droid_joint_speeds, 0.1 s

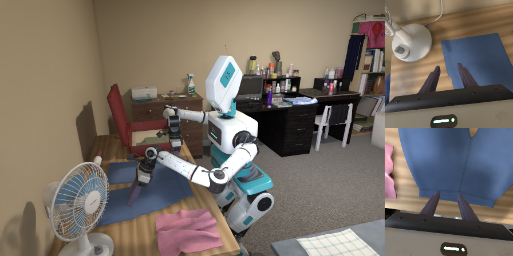R joints 104 7 -86 92 -76 95 -91, 394 36 129, 1 0 -100, -5 -100 0, 56. L joints 77 38 -60 82 60 -85 33, 661 249 103, 49 -3 -87, -6 -100 0, 57. Torso joints 205. Base. Camera 642 1236 783, -27 -90 -34, -96 29 -2

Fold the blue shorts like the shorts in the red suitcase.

[-0.11, -0.41, -0.11, -0.13, -0.12, -0.17, 0.25, 0.56, -0.08, -0.29, -0.07, -0.54, -0.29, 0.50, -0.19, 0.56, 0.000, 0.000, 0.000, 0.00]
